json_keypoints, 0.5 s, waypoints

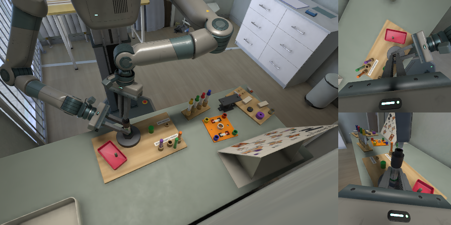R 522 -67 93, 50 77 -41, 84 -54 0, 25. L 522 -73 210, 16 -17 -97, -72 -69 0, 10. Base. Camera 992 -122 847, -53 29 -80, 39 92 8
{"right": {"points": [462.2, -159.1, 141.4, 502.8, -54.8, 92.7, 540.8, -79.4, 92.5]}, "left": {"points": [502.7, -53.5, 326.6, 511.7, -83.6, 209.9, 533.2, -63.2, 210.0]}, "base": [0.0, 0.0, 0.000]}

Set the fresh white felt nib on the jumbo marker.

{"right": {"points": [460.9, -157.8, 141.9, 513.4, -61.3, 92.7, 530.0, -72.4, 92.7]}, "left": {"points": [501.7, -53.6, 318.2, 511.9, -82.6, 201.4, 531.0, -64.4, 201.6]}, "base": [-0.5, 0.4, 0.000]}
